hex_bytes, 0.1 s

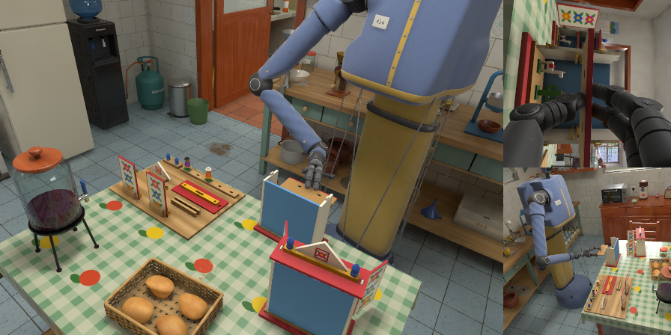R 263 751 1025, -24 -11 -96, 6 -99 9, 2, tips 0 -12 175, 15 13 177, -15 12 176. Base. Camera 880, 3 55 84, 100 -6 0

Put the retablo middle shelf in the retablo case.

7EE7EC83E800800800FFF800800800800800800800800800800800800
